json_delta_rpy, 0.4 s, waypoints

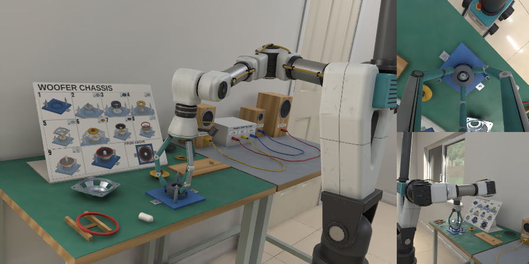R 448 96 38, 0 0 -100, -17 98 0, 53, tips 0 -32 199, 29 17 199, -28 17 199. Base. Camera -217 824 435, 63 -74 -23, -74 -66 12

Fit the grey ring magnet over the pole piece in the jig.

{"arm": {"position": {"x": 0.9, "y": 0.2, "z": -9.2}, "rotation": {"roll": 0.0, "pitch": -0.1, "yaw": 0.0}, "grip": 0.22, "thumb": {"thumb_x": 0.0, "thumb_y": 15.4, "thumb_z": -3.7}, "index": {"index_x": -21.4, "index_y": -13.8, "index_z": -6.1}, "middle": {"middle_x": 20.0, "middle_y": -12.3, "middle_z": -5.6}}}
